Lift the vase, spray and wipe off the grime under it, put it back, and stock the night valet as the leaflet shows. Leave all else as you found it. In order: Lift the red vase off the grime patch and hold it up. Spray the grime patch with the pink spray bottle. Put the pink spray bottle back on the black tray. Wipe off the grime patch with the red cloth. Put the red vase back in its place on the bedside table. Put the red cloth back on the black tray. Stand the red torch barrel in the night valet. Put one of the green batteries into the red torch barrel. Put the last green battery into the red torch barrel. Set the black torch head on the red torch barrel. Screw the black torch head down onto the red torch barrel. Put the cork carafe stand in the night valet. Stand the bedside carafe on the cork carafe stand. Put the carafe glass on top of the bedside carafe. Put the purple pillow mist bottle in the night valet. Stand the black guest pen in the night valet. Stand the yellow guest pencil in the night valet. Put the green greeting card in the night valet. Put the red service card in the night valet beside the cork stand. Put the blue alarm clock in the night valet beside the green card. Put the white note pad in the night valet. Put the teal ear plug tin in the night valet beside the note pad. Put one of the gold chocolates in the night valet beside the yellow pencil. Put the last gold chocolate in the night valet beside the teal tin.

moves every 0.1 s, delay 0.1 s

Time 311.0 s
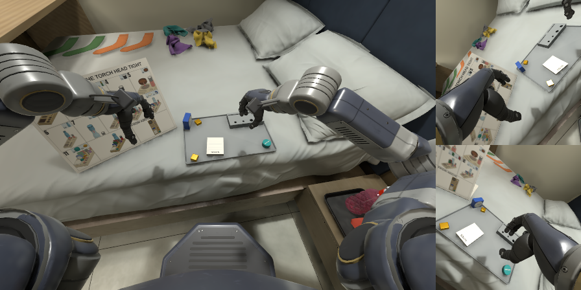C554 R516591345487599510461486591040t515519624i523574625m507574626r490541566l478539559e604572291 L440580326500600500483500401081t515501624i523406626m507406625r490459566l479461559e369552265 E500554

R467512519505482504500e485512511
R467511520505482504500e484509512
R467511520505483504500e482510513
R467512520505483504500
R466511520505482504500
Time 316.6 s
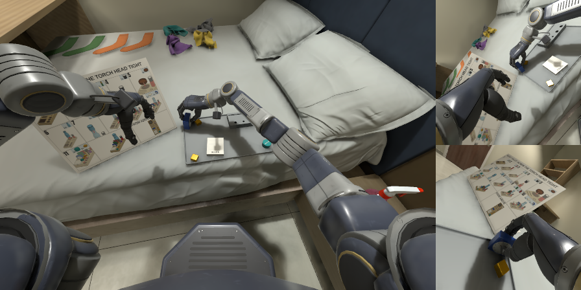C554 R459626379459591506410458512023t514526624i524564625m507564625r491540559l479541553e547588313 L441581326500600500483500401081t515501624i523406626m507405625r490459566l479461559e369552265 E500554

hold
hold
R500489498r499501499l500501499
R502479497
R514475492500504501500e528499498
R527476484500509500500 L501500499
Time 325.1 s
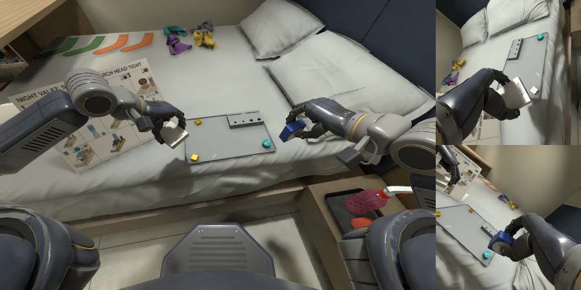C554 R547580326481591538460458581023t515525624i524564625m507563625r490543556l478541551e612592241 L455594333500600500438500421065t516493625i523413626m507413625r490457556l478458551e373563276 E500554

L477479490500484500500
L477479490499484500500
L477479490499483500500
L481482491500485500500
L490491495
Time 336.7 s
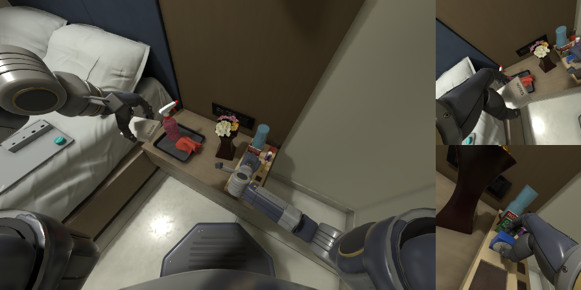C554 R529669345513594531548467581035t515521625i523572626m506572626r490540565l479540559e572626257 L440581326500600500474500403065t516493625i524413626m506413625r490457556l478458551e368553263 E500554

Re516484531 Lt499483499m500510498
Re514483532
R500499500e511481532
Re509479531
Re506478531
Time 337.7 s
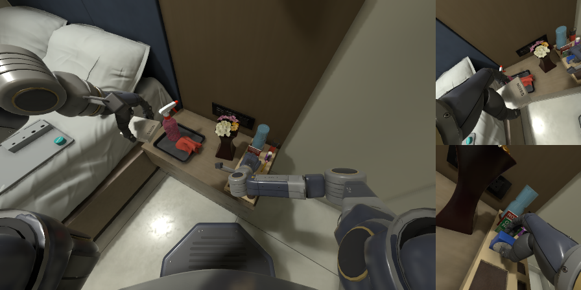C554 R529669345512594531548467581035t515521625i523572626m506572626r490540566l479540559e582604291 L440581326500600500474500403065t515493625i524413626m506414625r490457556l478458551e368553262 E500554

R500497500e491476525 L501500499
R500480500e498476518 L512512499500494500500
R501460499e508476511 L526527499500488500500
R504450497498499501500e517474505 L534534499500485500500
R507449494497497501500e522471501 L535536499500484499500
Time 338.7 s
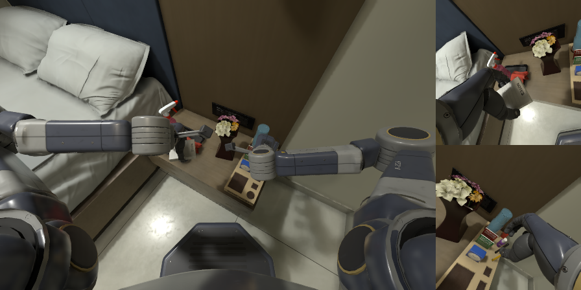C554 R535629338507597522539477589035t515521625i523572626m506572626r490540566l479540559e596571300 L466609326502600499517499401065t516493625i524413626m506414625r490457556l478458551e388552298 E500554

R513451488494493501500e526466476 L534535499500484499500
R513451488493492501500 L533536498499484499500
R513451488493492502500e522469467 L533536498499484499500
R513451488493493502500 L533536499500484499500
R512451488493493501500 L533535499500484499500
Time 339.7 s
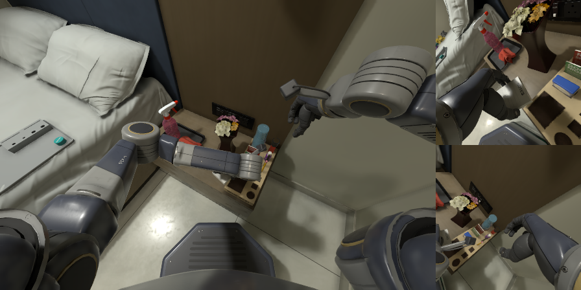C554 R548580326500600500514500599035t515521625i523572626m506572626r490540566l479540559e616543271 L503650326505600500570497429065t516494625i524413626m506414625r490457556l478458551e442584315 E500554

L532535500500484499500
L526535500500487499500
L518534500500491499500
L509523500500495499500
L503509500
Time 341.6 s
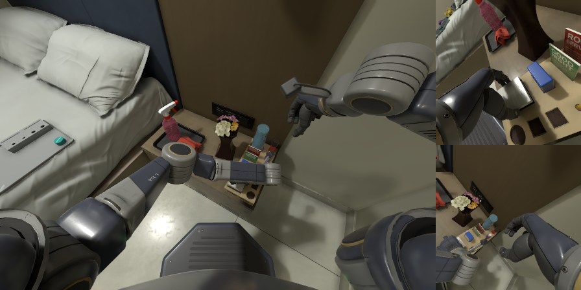C554 R547580326499600499514501599035t515521625i523572626m506572626r490540566l479540559e616544271 L518671326506600501586495448065t516494625i524413626m506414625r490457556l478458551e466594305 E500554

L500504499501500498500
L500505499
L500504499
L498502499
L495501498
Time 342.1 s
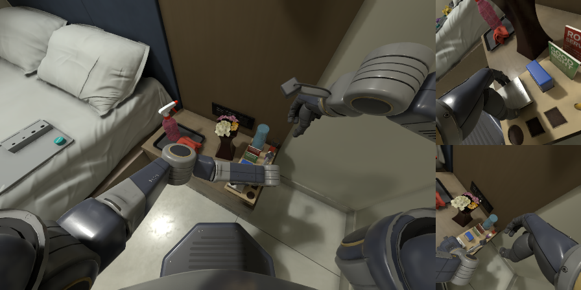C554 R547580326499600499514501599035t515521625i523572626m506572626r490540566l479540559e616544271 L518673326507600501585494448065t516493625i523413626m506414625r490457556l478458551e465595304 E500554

L496501498500500501500e500498501
L499501499500500502500
L501502500500500504500
L502503500499500505500
L502503500
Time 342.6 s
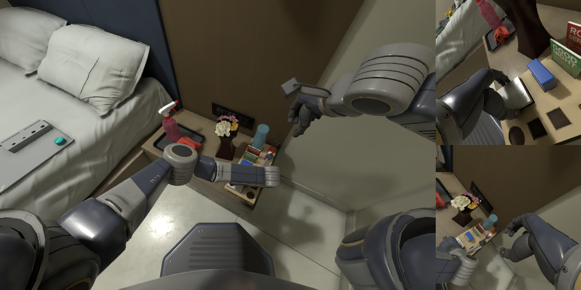C554 R547580326499600499514501599035t515521625i523572626m506572626r490540566l479540559e616544271 L517674325504600501586497448065t516494625i523414626m506414625r490457556l478458551e467595304 E500554

hold
hold
L500497500500500497500
L501493500501500495500
L500491501501500495500
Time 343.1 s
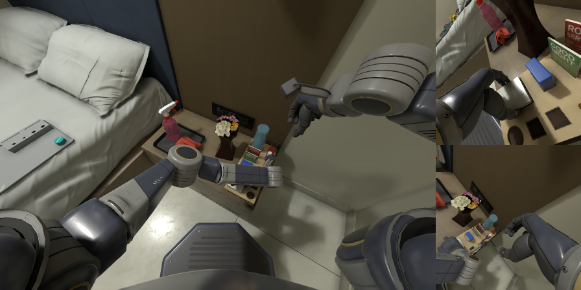C554 R547580326499600499514501599035t515521625i523572626m506572626r490540566l479540559e615544271 L518674325502600501586499449065t515493625i523413626m506414625r490457556l478458551e469595303 E500554

L500492500500500496500
L500495499500500497500
hold
hold
L499499500
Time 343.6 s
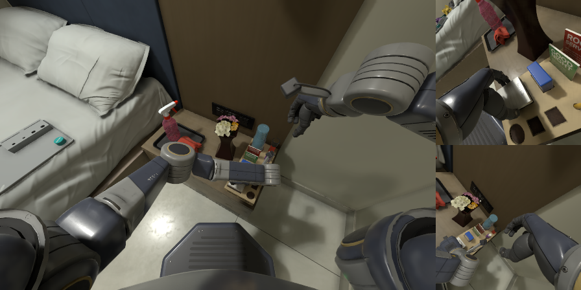C554 R547580326499600499514501599035t515521625i523572626m506572626r490540566l479540559e616544271 L518671326508600501586494449065t515493625i523413626m506414625r490457556l478458551e465594305 E500554

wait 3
L499502499
L498505499501500501500
L498505500
L499504500
L498502498
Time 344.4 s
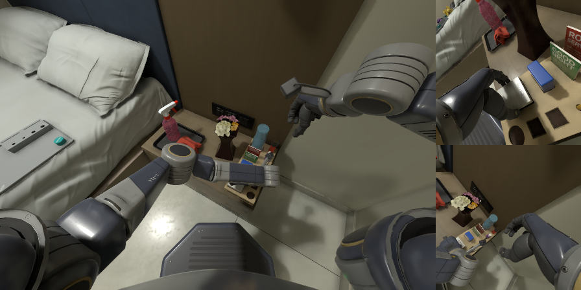C554 R547580326499600499514501599035t515521625i523572626m506572626r490540566l479540559e616544271 L517673326507600502586495449065t515493625i523413626m506414625r490457556l478458551e465595305 E500554

L496501498
L496501499500500501500
L498502499499500503500
L500503500499500504500
L501503500499499505500
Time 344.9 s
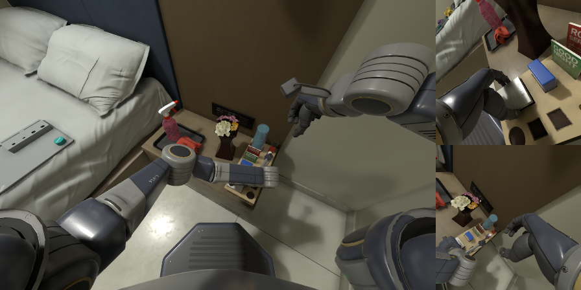C554 R547580326499600499514501599035t515521625i523572626m506572626r490540566l479540559e615544271 L517674325505600502585496448065t516494625i523414626m507415625r490457556l478458551e466595304 E500554

L501503500
hold
hold
L499499500500500500500
hold
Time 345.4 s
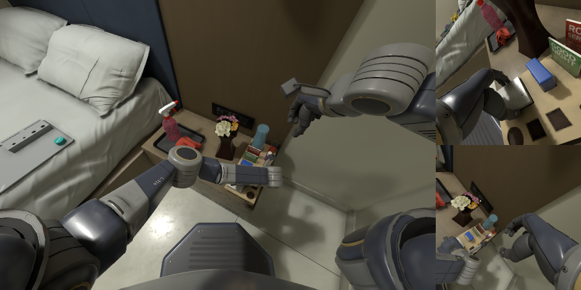C554 R547580326499600499514501599035t515521625i523572626m506572626r490540566l479540559e616544271 L517675326500600501586501449065t515494625i523414626m506414625r490457556l478458551e470595303 E500554

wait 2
L499500500t500484499i499506499m500507499
L499501500t500493500i500503500m500503500
L499502500500500499500t500501500i500499500m500499500
Lt500501500i500498500m500498500
L500502499t500502500i500496500m500496500
Lt500503500i500495500m500495500
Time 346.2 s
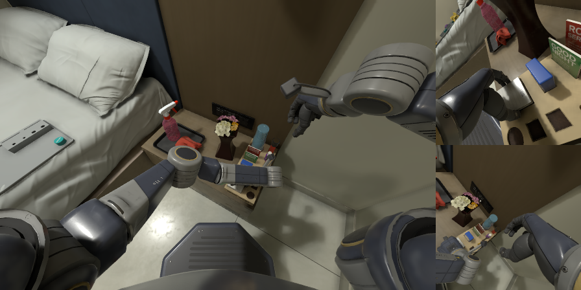C554 R547580326499600499514501599035t515521625i523572626m506572626r490540566l479540559e616544271 L517675326500600501586500449068t515497624i523414626m506414625r490457556l478458551e469595303 E500554

Lt500504500i500493500m500491501r500501504l500501503
Lt500503500i501492500m501491501r500501503
Li501497500m501490501r500502507l501502506
Lm501490501r500501504l501501504
L499499499t500499500m500498500l500500503
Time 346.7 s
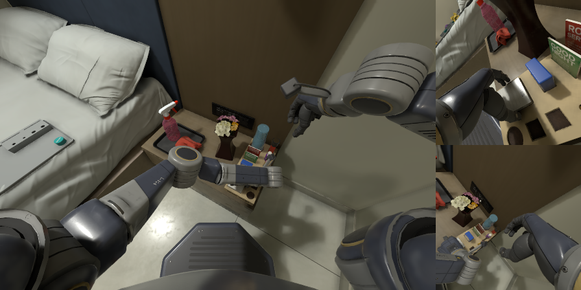C554 R547580326499600499514501599035t515521625i523572626m506572626r490540566l479540559e616544271 L517675326500600501586500449081t515501624i524406626m506406625r490459559l478460554e470595303 E500554

L496484499500501500500m500503500r500500502l500500502
R499499499 L492463499500503500500r500500502
L483455500500506500500r500500502e471485520
L472459500500509500500r500500502l501500501e462485520
L466462499500511501500e458485518
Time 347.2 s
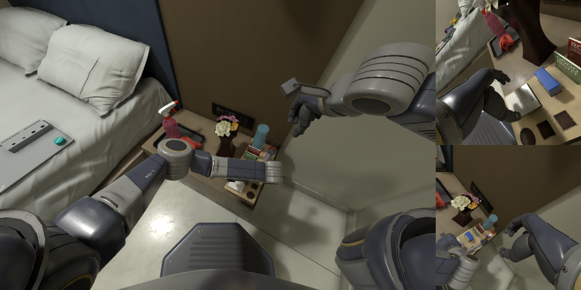C554 R547580326499600499514501599035t515521625i523572626m506572626r490540566l479540559e615544271 L513662326501600501583500445080t515500624i524406626m507405625r490459564l478460558e461592308 E500554

L466462499500511501500l501500501e458483515
L466462500500511500500r500500501e460477513
L466462500500511500500l500501501e462460515
L467462499499511501500e466448514
L466462499499511501500e467439509
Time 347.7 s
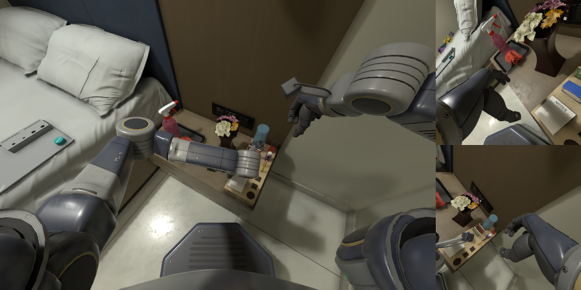C554 R547580326499600499514501599035t515521625i523572626m506572626r490540566l479540559e616544271 L495641326502600502570500428080t515500624i524406626m507406625r490459566l479461559e438578317 E500554

L466462499500512501500e465440502
Re500499500 L466462499500511501500e460453494
L466462499499511501500e454464487
L466462500499511500500e451467479
L466462500500511500500
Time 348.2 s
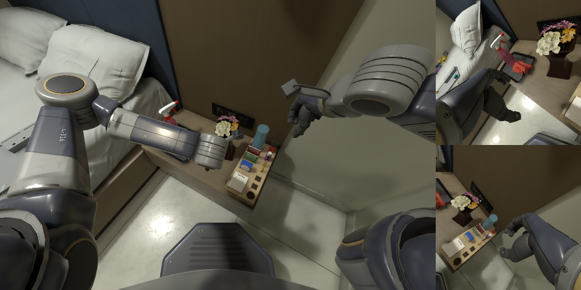C554 R547581326499600499514501599035t515521625i523572626m506572626r490540566l479540559e616544270 L476620325500600501552500415080t515500624i524406626m507406625r490459566l478461560e417551316 E500554

L466462499500511501500
L467462500500511500500e449483460
L467463500500511500500e450505458
L466463499500511500500e453518455
L466463500500511500500e459518453
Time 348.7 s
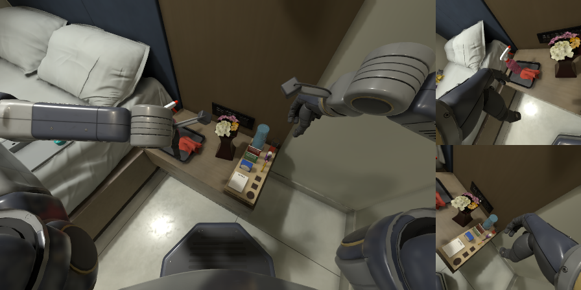C554 R547580326499600499514501599035t515521625i523572626m506572626r490540566l479540559e616544271 L457599326500600501533501406080t515500624i524406626m507406625r490459566l478461560e388540297 E500554

L466462500500511500500e467508450
L467463500500511501500e473502451
L477475499500508501500
hold
L499499500
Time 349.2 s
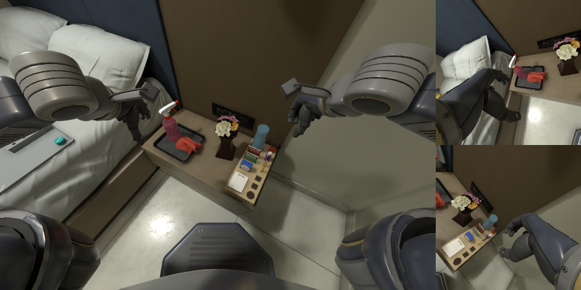C554 R547580326499600499514501599035t515521625i523572626m506572626r490540566l479540559e616544271 L441580326500600501514501401080t515500624i524406626m507406625r490459566l478461560e372545272 E500554

hold
hold
hold
hold
L501501499
hold
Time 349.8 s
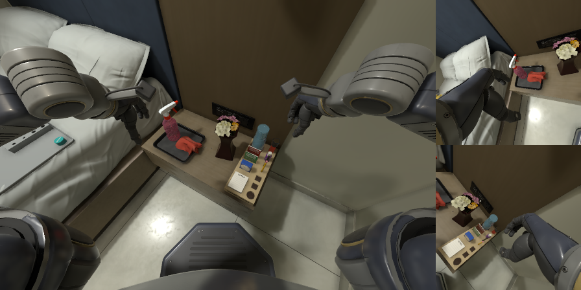C554 R547580326499600499514501599035t515521625i523572626m506572626r490540566l479540559e616544271 L440580326500600500514501401080t515500624i524406626m507406625r490459566l478461560e372545272 E500554

hold
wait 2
Le501513507
Le502523512
Le504520512
hold
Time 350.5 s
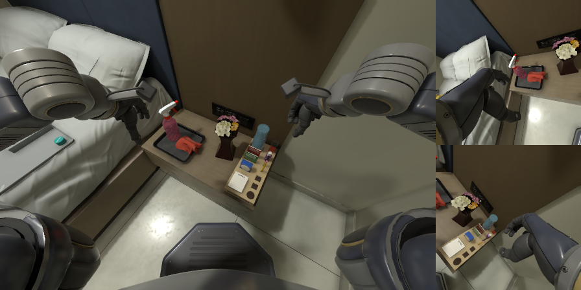C554 R547580326499600499514501599035t515521625i523572626m506572626r490540566l479540559e616543271 L441580326500600500513500401080t515500624i524406626m507406625r490459566l478461560e372550275 E500554

hold
hold
Re499506504
Re498515509
Re498522512
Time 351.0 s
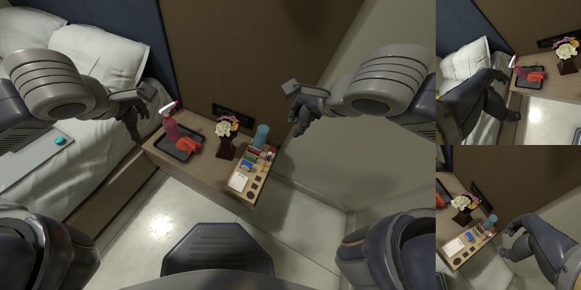C554 R547580326499600499514501599035t515521625i523572626m506572626r490540566l479540559e616545271 L441580326500600500514500401080t515500624i524406626m507406625r490459566l478461560e373553276 E500554

Re498519510
hold
hold
hold
B501502501
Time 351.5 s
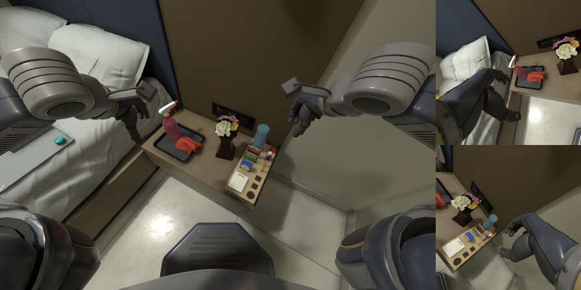C554 R547580326499600499514501599035t515521625i523572626m506572626r490540566l479540559e615551275 L441580326500600500514501401080t515500624i524406626m507406625r490459566l478461560e373552276 E500554

B502509506
B504518512
B506528518
B509537523
B510544528
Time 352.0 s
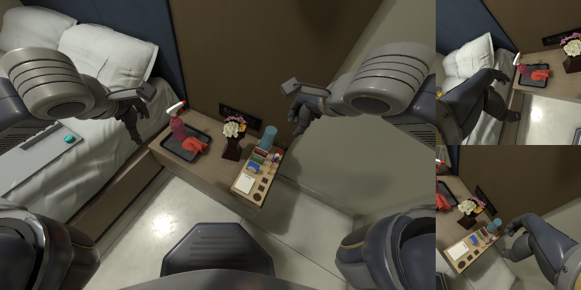C554 R547580326499600500514501599035t515521625i523572626m506572626r490540566l479540559e614551275 L440580326499600501514501401080t515500624i524406626m507406625r490459566l478461560e372552276 E500554

B511550532
B512556535
B513560538
B513563540
B514565542
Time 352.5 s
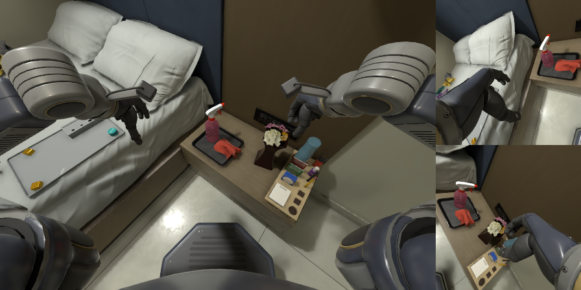C554 R547580326499600499514501599035t515521625i523572626m506572626r490540566l479540559e615551275 L440580326500600500514500401080t515500624i524406626m507406625r490459566l478461560e372552276 E500554

B514565542
B513563540
B512561538
B512557536
B511551533
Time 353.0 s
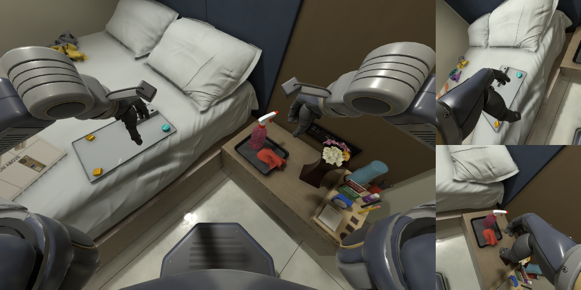C554 R547580326499600499514501599035t515521625i523572626m506572626r490540566l479540559e615551274 L441580325500600500514500401080t515500624i524406626m507406625r490459566l478461560e373552276 E500554

B510544529
B509537524
B507528518
B504519512
B502510507
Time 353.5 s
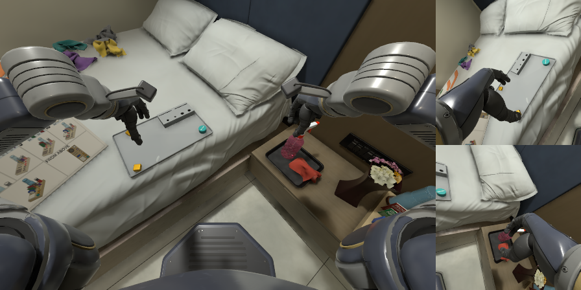C554 R548580326500600499514501599035t515521625i523572626m506572626r490540566l479540559e616551274 L441580326500600500514500401080t515500624i524406626m507406625r490459566l478461560e373552276 E500554

hold
hold
hold
hold
hold
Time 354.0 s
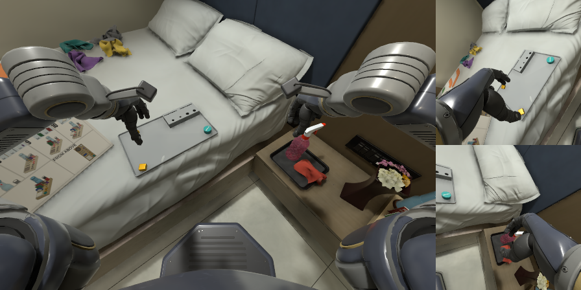C554 R547580326499600499514501599035t515521625i523572626m506572626r490540566l479540559e615551275 L441580326500600500514501401080t515500624i524406626m507406625r490459566l478461560e372552276 E500554

Li499499500m500502500
Lt500503500i497496500m499514497
Lt500507500i495492499m498539481
Lt500510499i493491498m499545462
Lt500509499i494493498m501532457
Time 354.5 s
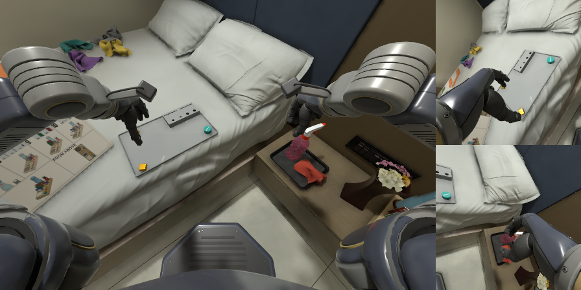C554 R547580326499600499514501599035t515521625i523572626m506572626r490540566l479540559e615551275 L441580326500600500514500401076t515503624i521402626m505423621r490459566l478461560e373552276 E500554

Lm501514471
hold
Lm500502493
hold
hold
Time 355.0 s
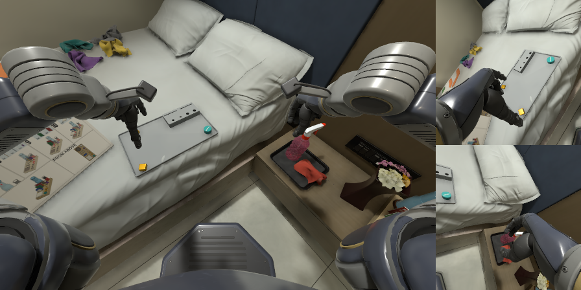C554 R547580326499600499514501599035t515521625i523572626m506572626r490540566l479540559e615551275 L441580326500600500514500401072t515512623i515395624m506457578r490459566l478461560e373552276 E500554

R485510510500498500500t500494500i501506500m500506500 Lt500489502i500513502
R469521520500496500500m500507500 Lt500483502i500518502
R463525524500496500500 Lt500485501i500516501
R463524524501496500500i500502500 Lt500490500i500512500
R464524523501495500500e475505533 Lt500491499i500512500
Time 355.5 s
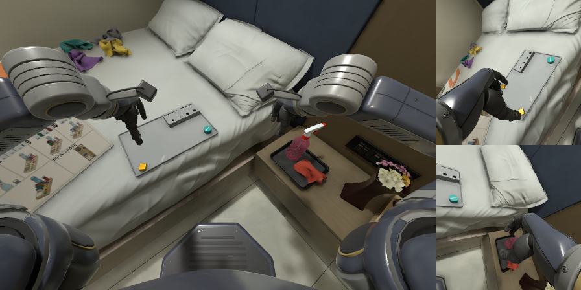C554 R537587333499600499510501600046t515516625i524577626m506578626r490540566l479540559e609552287 L441580326500600500514500401049t515497625i515411625m506457574r490459566l478461560e373552276 E500554

R465524523501495500500e474506530 Lt500488500i500512500
R464524524501496500500e472509530 Lt500488500i500505500
R464524524501496500500e469512527 Lt500490500i500505500
R464524524501495500500e469512524 Lt500499500i500505500
R464524523501495501500e469510521 Lt500501500i500503500
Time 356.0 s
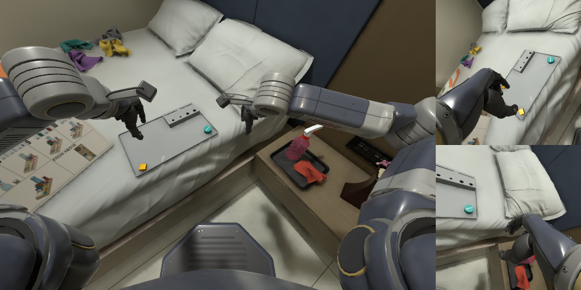C554 R517601347500600499501501600048t515516625i524578626m506579626r490540566l479540559e594557304 L441580326500600500514501401027t515482625i515424625m506457574r490459566l478461560e373552276 E500554

R465524523501496501500 Lt500498500i500503500
R465524524501496500500 Lt501490498i501509498m500500498r500500498l501499498
R465524524500495500500 Lt500497500i500502500m500499500r500501500l501500500
R464524524500495501500e465513513 Li499498500m500500501
R465524524501496501500e465510511 Lr500500501l500500501
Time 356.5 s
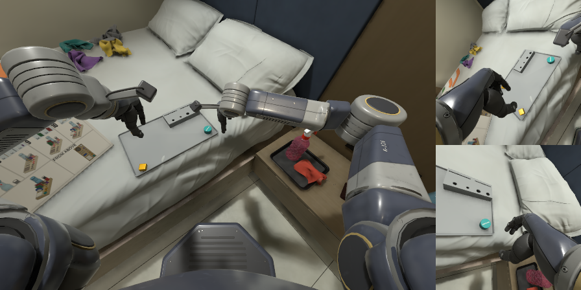C554 R497615360500600499492501600048t515516625i524578626m506579626r490540566l479540559e576563314 L441580326500600500514501401017t516476624i516432624m506457573r490460565l479461559e373552276 E500554

R467522523501496500500 Lm500500501
R478514515
R491506506501499501500 Li500499500
R499501502
hold
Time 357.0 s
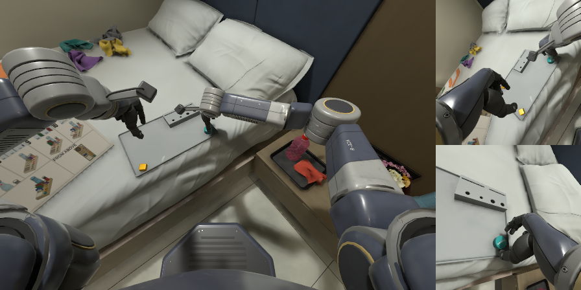C554 R483625370500600499486501599048t515516625i524578626m506579626r490540566l479540559e561568318 L441580325500600500514500401023t515479625i515427625m506457574r490460566l479461560e373552276 E500554

hold
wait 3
R501499499 L501499499
R502499499 L502499499
R503499499
hold
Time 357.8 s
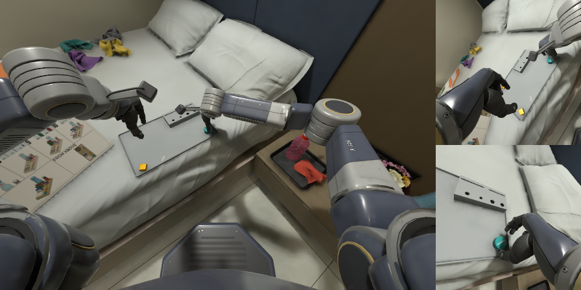C554 R483625370500600500486500599048t515516625i524578626m506579626r490540566l479540559e562568318 L441580325500600500514500401023t515480625i515427625m506457574r490460566l479461560e373552276 E500554

hold
hold
R500506500
R499513500500499500500
R499515499
R500513499
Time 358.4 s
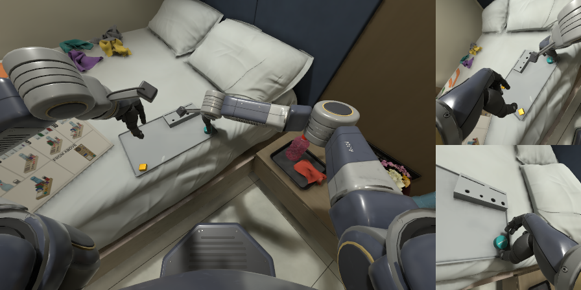C554 R483628370500600500485500599048t515516625i524578626m506579626r490540566l479540559e562570318 L441580325500600500514500401023t515480625i515427625m506457574r490460566l479461560e373552276 E500554

R500509499
R500504499e498499501
R501501499
hold
hold
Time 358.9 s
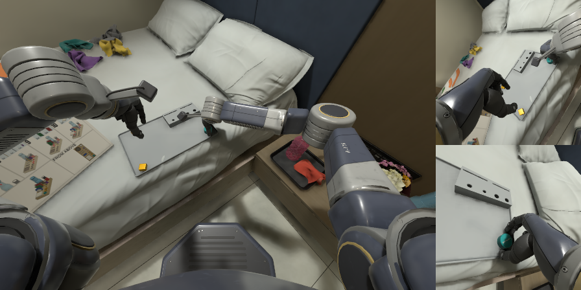C554 R483632370500600500485500599048t515516625i524578626m506579626r490540566l479540559e561571317 L441580325500600500514500401023t515480625i515427625m506457574r490460566l479461560e373552276 E500554

Rt500505500i500495500m500495500
Rt500506500i500494500m500494500
Rt500506500
Rt500505500i500494500m500494500
Rt500505500i500494500m500494500
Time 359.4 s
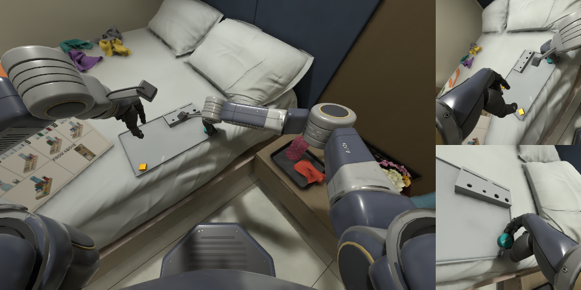C554 R483632370500600500485500599036t515521625i524572626m506573626r490540566l479540559e561571317 L441580325500600500514500401023t515480625i515427625m506457574r490460566l479461560e373552276 E500554

Rt500505500i500494500m500494500
Rt500500499i500499500m500494500
Rt501505499i499497499m500498499
Rt501511498i499494499m500496498r500500498l500500499
Rt501517496i499492498m500495497r500500497l501500497
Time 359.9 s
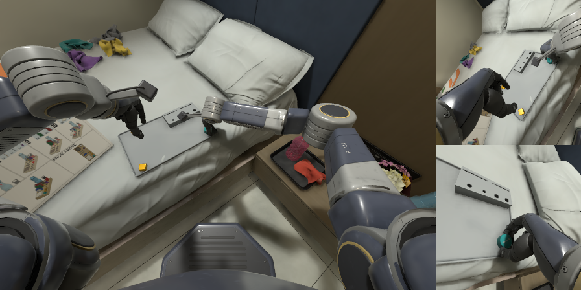C554 R483632370500600500485500599030t515522625i524568626m506568626r490540566l479540559e561571317 L441580325500600500514500401023t515480625i515427625m506457574r490460566l479461560e373552276 E500554

Rt501517496m500494497
Ri499491498m500493498r500500497
Rr500500497l500500498
Rl500500498
Rr500500497l500500498
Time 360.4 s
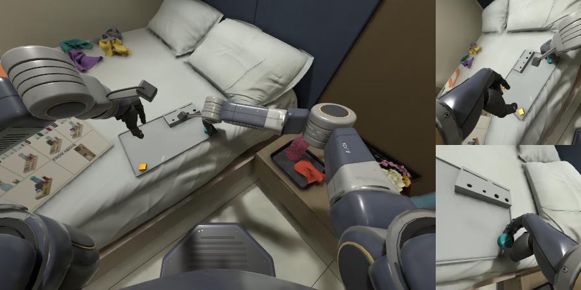C554 R483632370500600500485500599028t514524624i524568626m507568626r490540561l479540556e561571317 L441580325500600500514500401023t515480625i515427625m506457574r490460566l479461560e373552276 E500554

R500498500t502516496l500501498 L499501501500501501500
R500489500r500501497l500501498 L490511510501505503500
R503479498 L481522521501509506500
R514472490m499492497r500501498l500501498 L477528525501511507500
R527470481e531485494 L476529525502511508500e494519481
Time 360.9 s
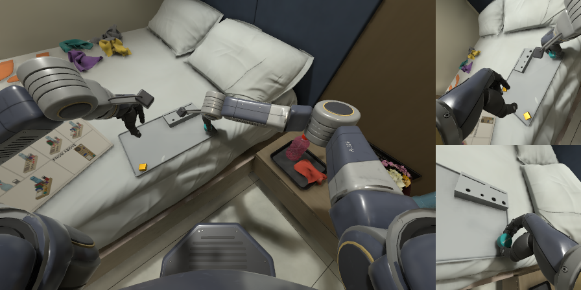C554 R484626369500600500485500599028t515524624i524568626m507568626r490541558l479541553e562569318 L435587332494600501504501400023t515480625i515427625m506457574r490460566l479461560e372557273 E500554

R535471476500499500500e538484490 L476528525502511508500e496515483
R537473474r499501499e540488486 L476527525502511508500e498515487
R538474474e539488483 L476528525502511508500e499515490
R538474474500499500500e538487480 L476529525502511508500e500512493
R538474474 L476528525502512508500
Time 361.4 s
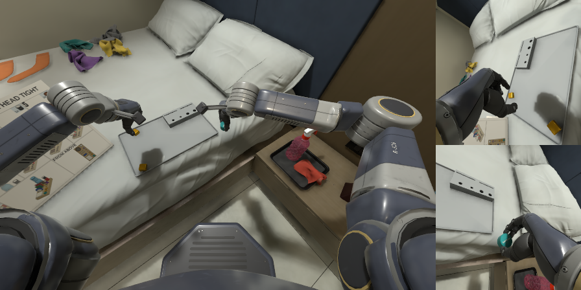C554 R503611356500600501484499599028t515524624i524568626m506568625r490542556l478542551e582562311 L421603347480598506483503402023t515480625i515427625m506457574r490460566l479461560e370566265 E500554

R538474474499499499500 L476528525502512508500
R537474474 L475528525502511508500
R537475474499499500500e534489468 L476528525502511507500
R538474474e533488463 L476528525502511507500
R538474474499499500500e531492460 L477526524502510507500
